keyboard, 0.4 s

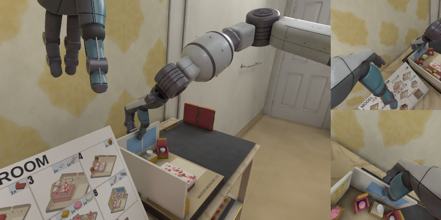R -89 342 684, -5 100 3, -79 -5 61, 3, tips 21 45 153, 34 68 154, 10 68 154. L -133 59 326, 0 100 0, 65 0 -76, 119, tips 22 14 152, 30 -130 154, 6 -130 154. Base. Camera 1287, 2 34 94, 100 -5 0

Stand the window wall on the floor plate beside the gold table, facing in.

R> z5 thumb 0 -12 3 index 1 8 2 middle 1 6 2
